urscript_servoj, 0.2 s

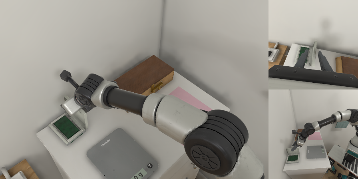R joints -49 49 8 62 -19 35 15, 523 616 122, 43 41 -80, 74 -67 5, 46. Torso joints 147. Camera -47 371 874, 65 3 -76, 4 -100 0
servoj([-0.8467, 0.8508, 0.1368, 1.0768, -0.3257, 0.6057, 0.2629])
rq_move(163)
set_torso([0.147])

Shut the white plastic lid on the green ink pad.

servoj([-0.8560, 0.8642, 0.1551, 1.0795, -0.3051, 0.5858, 0.2763])
